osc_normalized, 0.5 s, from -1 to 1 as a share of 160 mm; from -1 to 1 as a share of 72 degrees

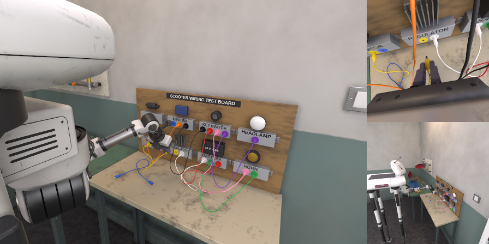R 805 109 141, 57 -1 -82, -1 -100 0, 12. Base. Camera 84 -361 563, 84 44 -30, 47 -88 3

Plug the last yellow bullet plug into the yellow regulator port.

[0.247, 0.020, -0.046, -0.003, -0.001, 0.007, 1.00, 0.000, 0.000, 0.000]
